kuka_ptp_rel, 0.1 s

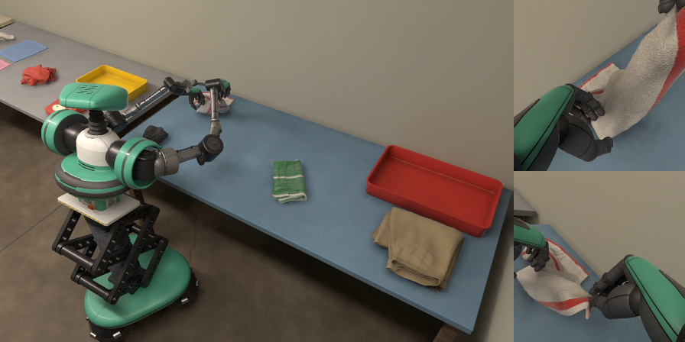R joints 86 26 -49 72 51 -62 16, 751 -103 160, 23 15 -96, 91 32 26, 0, tips 16 41 124, 23 54 127, 5 50 126, -13 47 122, -28 49 109. L joints 75 7 -36 60 28 -66 23, 757 48 52, 9 -15 -98, -98 13 -11, 35, tips 15 -22 124, 21 -72 125, 4 -72 125, -12 -73 122, -27 -75 109. Torso joints 146. Base. Camera -672 -1183 1296, 62 38 -68, 50 -87 -3

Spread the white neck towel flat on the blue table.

L: PTP_REL {A1 -0.07, A2 -0.39, A3 -0.09, A4 -1.08, A5 -0.08, A6 0.51, A7 -0.16}
L: GRIP(35.4)
